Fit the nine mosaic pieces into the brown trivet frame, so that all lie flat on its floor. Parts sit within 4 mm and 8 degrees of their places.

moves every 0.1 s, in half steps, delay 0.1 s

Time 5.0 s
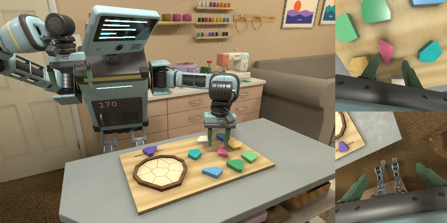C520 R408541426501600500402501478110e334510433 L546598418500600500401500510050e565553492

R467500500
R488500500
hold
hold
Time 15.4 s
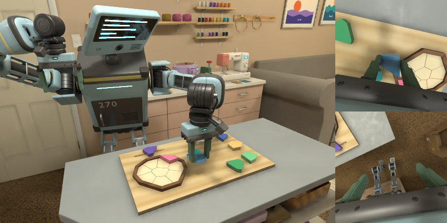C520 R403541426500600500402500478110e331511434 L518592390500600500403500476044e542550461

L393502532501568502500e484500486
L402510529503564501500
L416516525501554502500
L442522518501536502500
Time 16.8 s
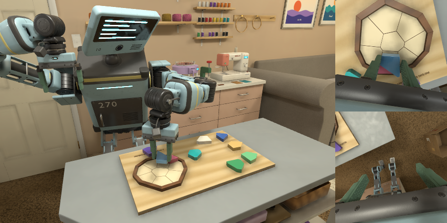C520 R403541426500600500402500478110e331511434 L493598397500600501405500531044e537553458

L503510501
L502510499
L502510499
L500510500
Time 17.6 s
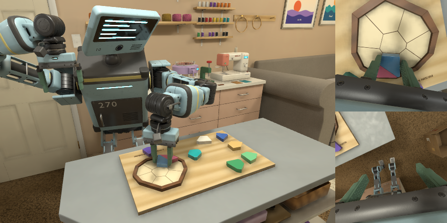C520 R403541426500600500402500478110e331511434 L493602397500600500405500531044e538555458

hold
hold
L500500500500500500510
L500500500500500500507
hold
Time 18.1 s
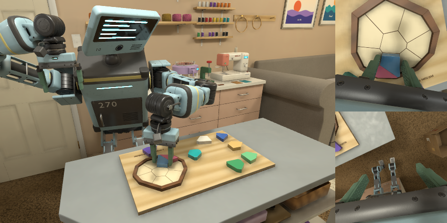C520 R403541426500600500402500478110e331511434 L493602397500600501405500531051e538555458

hold
L504490500500502500500
L509470499500504500500
L534456497500522500510
L572458494500548500500e527474521
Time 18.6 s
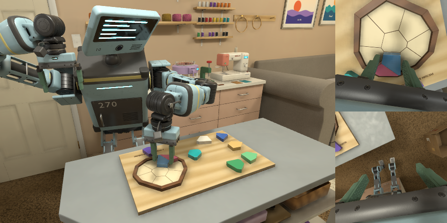C520 R403541426500600500402500478110e331511434 L494598397500600500406500534051e539553459

L603468491500568500516e538476530
L612480490500574500500e536484531
L613490492500576500504e534496531
L614492489500578500500e527492523
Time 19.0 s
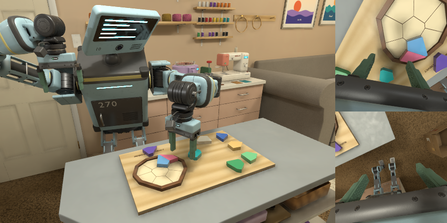C520 R404541426500600500402500478110e330511434 L516592396500600501434499575076e547549466

L615500491500578500500
L611502492500576500500
L608506491499574498500
L602516492499570498500
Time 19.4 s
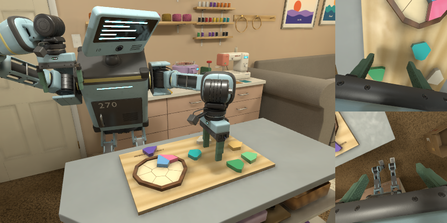C520 R403541426500600500402500478110e331512434 L541591395499600501485499599076e551549469

L584524494499558498500
L553530495499538498500
L527526497500520500500
hold
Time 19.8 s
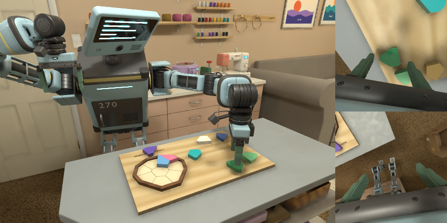C520 R403541426500600500402500478110e331512434 L557597394499600501523500597076e551551469

L502502499
L499500498499500498500
hold
hold
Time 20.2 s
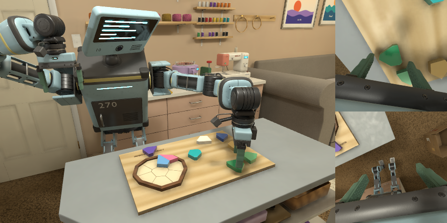C520 R403541426500600500402500478110e331512434 L557598393500600500523500597076e551551469

L501510502
L499518503500498500493
L499522503e503504505
L500520500
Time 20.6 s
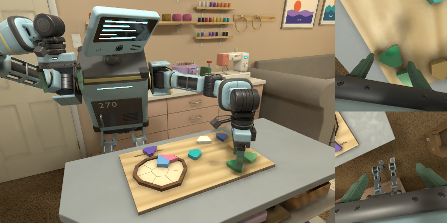C520 R403541426500600500402500478110e331511434 L557600394500600500523500597069e551552470

L499516498
L499512498
L500504500
L500502500
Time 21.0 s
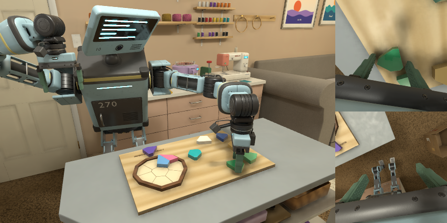C520 R403542426500600500402500478110e331511434 L557603394500600500522500597069e551553470

hold
hold
hold
L500500500500500500460
L500500500500500500460
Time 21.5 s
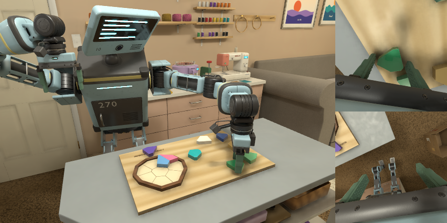C520 R403541426500600500402500478110e331511434 L557603394500600500522500597064e551553470

L500500500500500500460
L500500500500500500490
L498488501500500500490
L498466501500496500490
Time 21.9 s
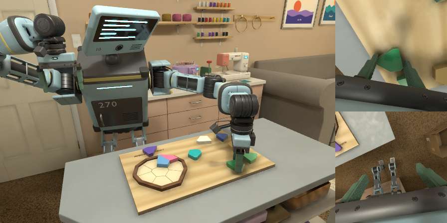C520 R403541426500600500402500478110e331511434 L557603394500600500522500597059e551553470

L487454501500480500500
L467458500500452500500
L453470501500432500500
L449478502500426500500e499490503
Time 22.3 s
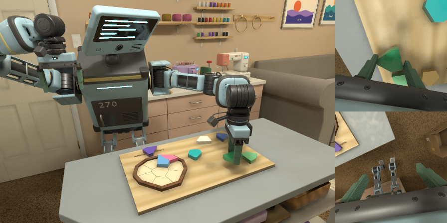C520 R403541426500600500402500478110e331511434 L551594394500600500491500600059e551550470

L447486503500424500500e498490501
L447490503499422503500
L447494503499422503500
L449494502501422502500
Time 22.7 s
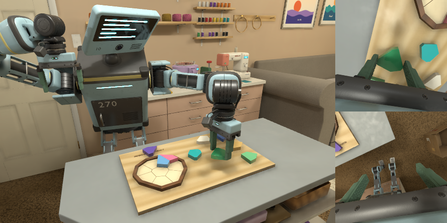C520 R403541426500600500402500478110e331511434 L539592394499600499438500578059e551549469

L449494502500422500500
L449498502500422500500e492498491
L447500503501422502500e490494488
L447498503501424502500
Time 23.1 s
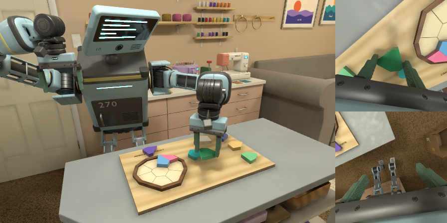C520 R403542426500600500402500478110e331512434 L528591394500600500405500531059e549549467

L447500503500422500500
L449504502500422500500
L449506502501424502500
L450506503501424502500
